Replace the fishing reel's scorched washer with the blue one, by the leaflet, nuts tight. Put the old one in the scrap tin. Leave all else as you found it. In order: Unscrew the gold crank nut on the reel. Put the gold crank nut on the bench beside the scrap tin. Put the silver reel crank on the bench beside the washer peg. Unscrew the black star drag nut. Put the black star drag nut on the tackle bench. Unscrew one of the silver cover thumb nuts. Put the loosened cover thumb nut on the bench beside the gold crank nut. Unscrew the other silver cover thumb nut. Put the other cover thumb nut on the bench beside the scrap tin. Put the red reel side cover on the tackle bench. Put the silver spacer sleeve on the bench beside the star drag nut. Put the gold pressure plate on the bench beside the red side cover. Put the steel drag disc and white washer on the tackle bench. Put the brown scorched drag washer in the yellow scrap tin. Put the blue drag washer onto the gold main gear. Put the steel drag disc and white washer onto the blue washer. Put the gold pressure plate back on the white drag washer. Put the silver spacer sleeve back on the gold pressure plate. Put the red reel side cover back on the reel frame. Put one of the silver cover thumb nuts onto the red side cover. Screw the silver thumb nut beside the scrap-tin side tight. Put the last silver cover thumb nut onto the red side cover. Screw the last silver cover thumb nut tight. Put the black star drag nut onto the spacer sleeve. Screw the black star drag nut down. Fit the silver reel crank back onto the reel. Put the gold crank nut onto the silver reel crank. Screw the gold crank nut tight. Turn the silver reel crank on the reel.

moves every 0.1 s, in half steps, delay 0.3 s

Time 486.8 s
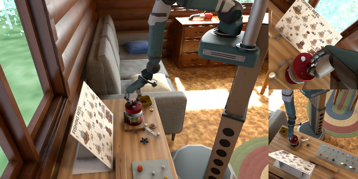C533 R494671483501600496401500487018t515531623i521564625m504562624e533532495

hold
R503536500
R503526500
R503518500
R503512500
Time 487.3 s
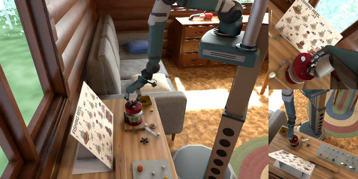C533 R494671483501600496401500487018t515530623i521564625m504562624e533532495

R503506500
R503502500
R501498502
R501496502
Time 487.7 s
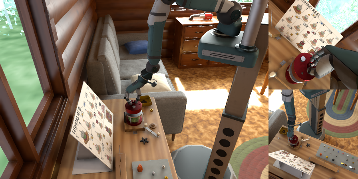C533 R494671483502600496401501487017t515531623i522565625m504562624e534531495

hold
hold
R500498500
hold
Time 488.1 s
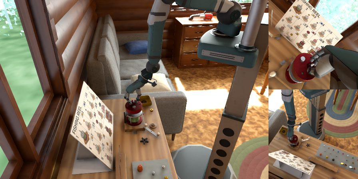C533 R495671483502600496401501487017t514532623i522565625m504563624e534531495

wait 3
Ri498485495
hold
hold
R503498500498504501500
R504498499496506501500
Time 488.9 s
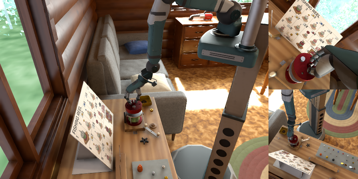C533 R495670483502600496401501487017t514532623i521565625m504563624e534530495

R503500500
R502502499498502501500
R500502500
hold
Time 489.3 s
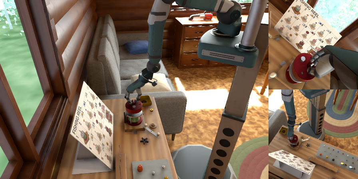C533 R495670483501600494401501489017t514532623i521565625m503563624e534530495

R500502500
R500504500
hold
hold
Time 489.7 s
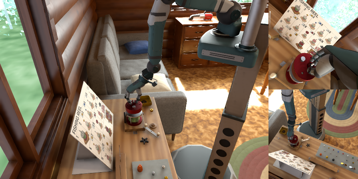C533 R495671483501600494401500489017t514532623i521565625m503563624e534531495

R500500500
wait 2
R501500502
hold
R503500500
R502500499
R500502497
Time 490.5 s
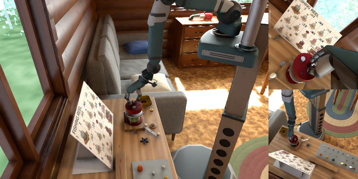C533 R495671483501600494401500489017t514532623i521565625m503563624e533532495

R499502498
R500504500
R501504502
R500504500
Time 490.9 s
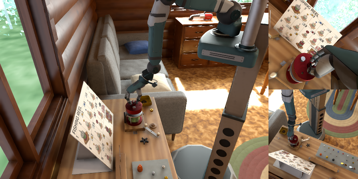C533 R495672483501600494401500489017t514532623i521565625m503563624e533532495

hold
hold
hold
R501502502
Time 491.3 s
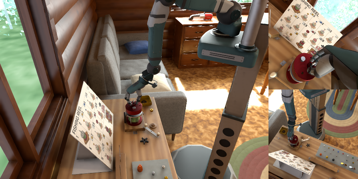C533 R495673483501600494401500489017t514532623i521565625m503563624e533533495

R501504502
R500504500
R502504499
R502504499
R500506500t502518494i500485495
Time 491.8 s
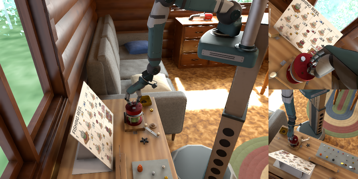C533 R495673484501600494401500489017t514532623i521565625m503563624e533533495

R500506500
R500508500
R500506500
R500506500
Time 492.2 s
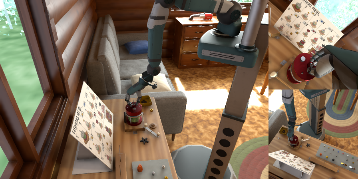C533 R495675483501600494401500489017t514532623i522565625m503563624e533535495

hold
hold
hold
hold
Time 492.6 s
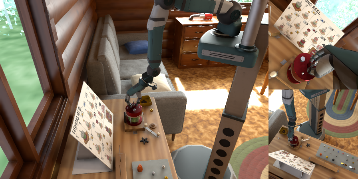C533 R495676483501600494401500489017t514532623i522565625m504563624e532536495

hold
R500500500t501509497i499493498m500498499
Rt501500500i500499500m500499500
Rt500498500i500502500m500502500
Rt500497500i500504500m500504500
Rt500494500i500506500m500507500
Rt501494500m500506501
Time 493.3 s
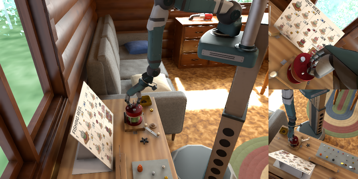C533 R495676483501600494401500489020t514530624i522566625m503563624e532536495

Ri499502500
Rm501502501
hold
Rt500499501
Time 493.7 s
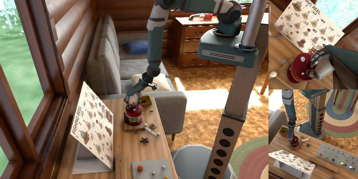C533 R495676483501600494401500489032t515524624i522572625m503570625e532536495

hold
Rm500502500
hold
R500492500t500503500i500499500m500499500
R500476500t501510498i500494499m500496499
R500460500t502518496i500489498m500493499
R500450500t502521494i499486497m500492498
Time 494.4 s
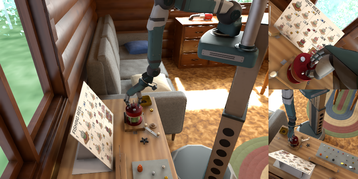C533 R495676483501600494401500489035t515522625i521572625m504572625e532536495

R503448500t500498501i500501501m500500501
R501450502t499487503i500507502
R498454504t498485504
R497460512500504500500t499493501
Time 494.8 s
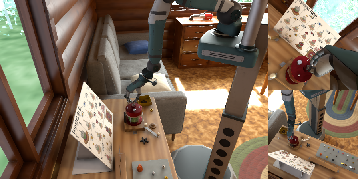C533 R495668483501600494401500489006t517540621i521559623m504564624e534529495

R496474531500508500500m500501500
R492492552500512500500
R487506574500518500500
R484512594500522500500
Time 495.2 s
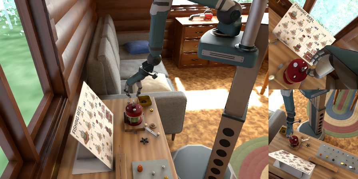C533 R495659485500600494400500491027t515526624i521568625m504567625e537520497

R483512605500524500500
R484512609500524500500
R484518609500524500500
R484524606500524500500
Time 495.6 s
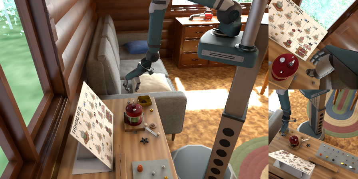C533 R492660501500600494400500504027t515526624i521568625m504568625e536520506

R485538598500522500500
R487554587500518500500
R490572569500514500500
R494588548501508502500
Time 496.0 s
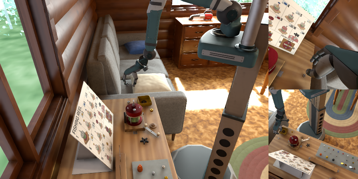C533 R489664522499600493402500522027t515526624i521568625m504568625e535524519

R498598527501504502500
R501600512
R502586503
R501566502
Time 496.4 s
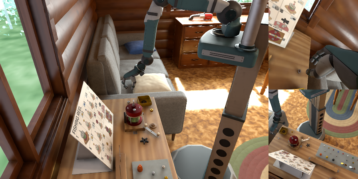C533 R487680534498600494405500530027t515526624i521568625m504568625e532539528

R501540502
hold
hold
R500500500
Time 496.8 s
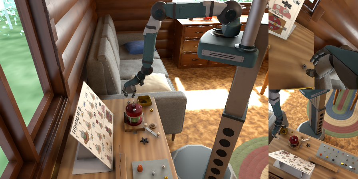C533 R487696535498600494405500530027t515526624i521568625m504568625e531556529

hold
hold
hold
hold
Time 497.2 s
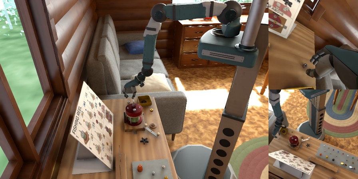C533 R487697535498600494405500530027t515526624i521568625m504568625e531558530

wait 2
R489518493500498500500
R483536488
R486544488500498500500
R493538495500498500500
R499522498
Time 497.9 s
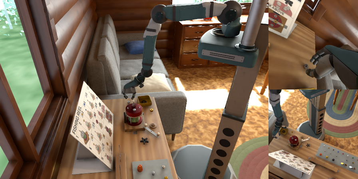C533 R485700534498600494404500529027t515526624i521568625m504568625e531560529

R501508502
hold
hold
Rt500505500i500495500m500494500
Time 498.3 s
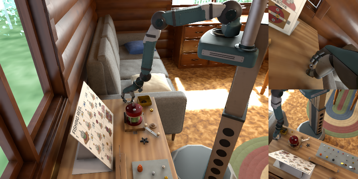C533 R484706533498600494404500529027t515526624i521568625m504568625e532568528

Rt500510500m500490500
Rt500507500i500495500m500495500
Ri500495500m500495500
Ri500497500m499500500
Rt500503499i500497499m500499500
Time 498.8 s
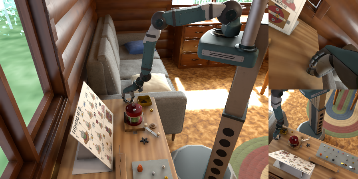C533 R484706533498600494404500529015t515532624i521563625m504561625e532568528

Rt501509497i500495498m500498499
Rt501512496i500493497m500497498
hold
Ri499493498m500496499
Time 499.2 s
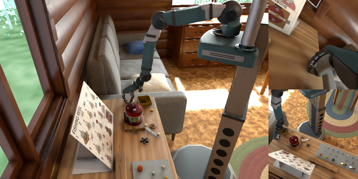C533 R484706533498600494404500529011t515534624i521561625m504560625e532568528

Rt502505499i499496499m501498500
Ri499495499
hold
Rt501507498m500498499
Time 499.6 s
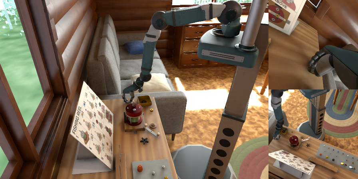C533 R484706533498600494404500529008t514536623i521560625m504558624e532568528

R500498500
R500494500
R500486500t501508498i500494498m500497500
R500474500t501509498
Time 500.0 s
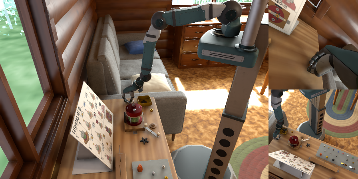C533 R484706533498600494404500529009t515535624i521560625m504558625e532568528

R498452501i500493498m500497499
R500430500t502509497
R500410500t502510497m500496498
R500400497t502511496i499492497
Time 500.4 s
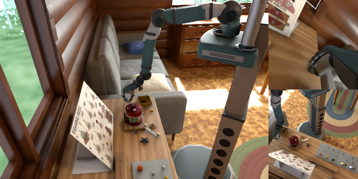C533 R484703533498600494404500529009t515535624i521560625m504558625e531565528

R500398490499498498500
R500404477499496498500
R500418457500490500500
R502438438500486500500
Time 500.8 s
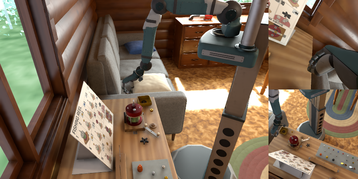C533 R484684533498600494404500529008t515536624i522560625m504558625e531548528

R503460416499482498500
R502476402499478498500
R503486394500476500500t502509498i499493498m501497499
R503492391500476500500t502510497
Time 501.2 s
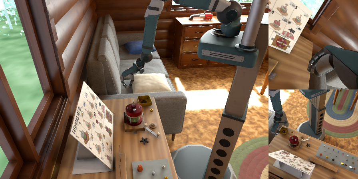C533 R484668523498600494402499521008t515536624i521560625m504557625e533531523

R504494388499476498500t502509498
R502496389499478498500t502511496i499492497
R502496399498480501500m500496498
R503500414498482501500
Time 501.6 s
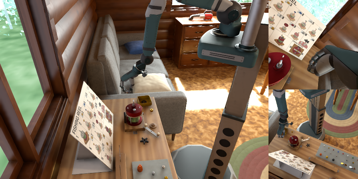C533 R485666502500600494400500505008t515536624i521560625m504558625e533527510

R504512436500486500500
R502526460500492500500
R502538480
R501540492
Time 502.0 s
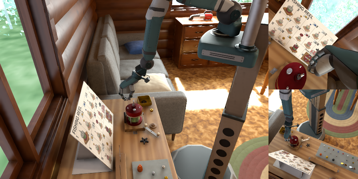C533 R486665483500600494400500491008t515536624i521560625m504557625e534527498

R502526499500500500500
R500508500
hold
hold
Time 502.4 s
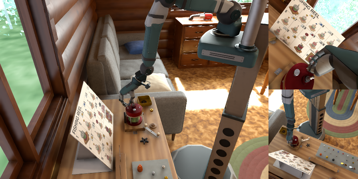C533 R486673479501600494401500488008t515536624i521560625m504557625e533534494

hold
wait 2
R503502500497504500500
R504502502496506501500
R504504502497504500500
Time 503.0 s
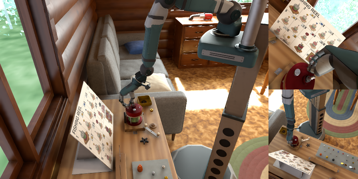C533 R486673479501600494401500488008t515536624i521560625m504557625e533535494

hold
R500504500
R500504500
hold
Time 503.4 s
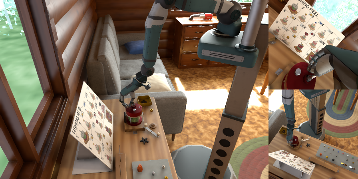C533 R486674480501600492400500491008t515536624i521560625m504557625e533535494

Rt501511497
R500500500
R498502501
hold
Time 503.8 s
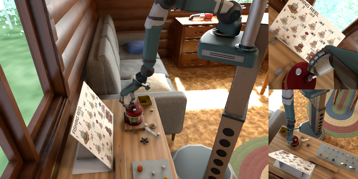C533 R486674479501600492400500491008t515536624i521560625m504557625e533536494

R502500503500502500500
R504500502
R503502500500500500500
R500502497
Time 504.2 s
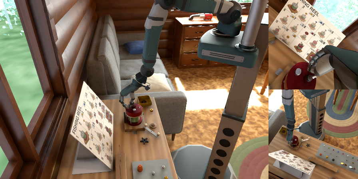C533 R486674480501600492400500491008t515536624i521560625m504557625e532536494

hold
R499502498
R500504500
R500504500
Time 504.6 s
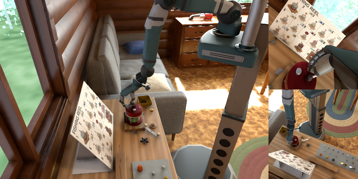C533 R486675480501600492400500491008t515536624i521560625m504557625e532536494

R500504500
hold
hold
hold
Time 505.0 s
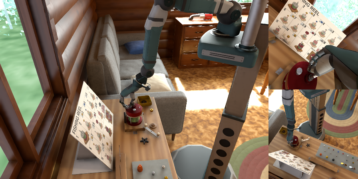C533 R486675479501600492400500491008t515536624i521560625m504557625e532537494

hold
R497500500503498500500t500509497i500494498m500497499
R494498499504494499500t500503499i500498499m500499499
R495492497504492499500t500499500i500501500m500501500
R496482495505494496500t500498500i500504500m500504500
R499476493506492495500t500497499i500506500m500506500
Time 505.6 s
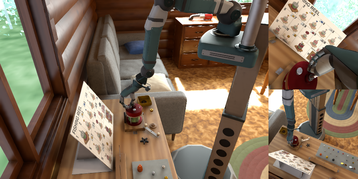C533 R486676479501600492400500490008t515535624i521560625m504557625e532537494

R501476492507490492500t500484499i500516500m500518500
R505486493505492493500t500473500i500526500m500522501
R510494497503494495500t500466501i500533501m500534501
R513500500505494496500t500470499i500526500m500532501
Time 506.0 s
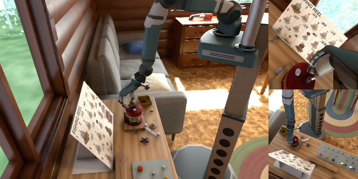C533 R486673479504600496401503485015t515532624i521563625m504560624e533534493

R513500500505492496500i500515498
R511500501505494496500i500506498m500509499
R510500500502498496500
R510500500501500494500
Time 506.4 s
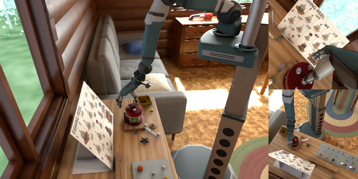C533 R488671478507600500402507480088t515495625i521600626m504597626e534532493

R511500501501500494500
R511500501
R508502501
R508504501
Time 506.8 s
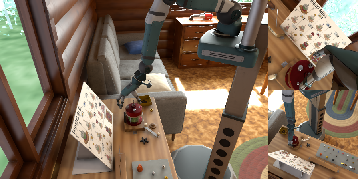C533 R490671478510599502403511478096t515488623i521603625m504606625e534531492

R510508503
R507512502
R508514497500498500500
R525510483500494500500
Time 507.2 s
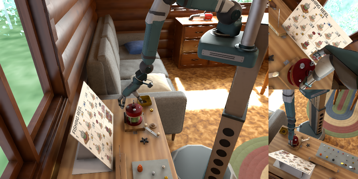C533 R492672478512599502403512478096t515488623i521603625m504606625e534531492

R544504476500492500500
R537500499500498500500
R515500529500506500500
R499500547500510500500
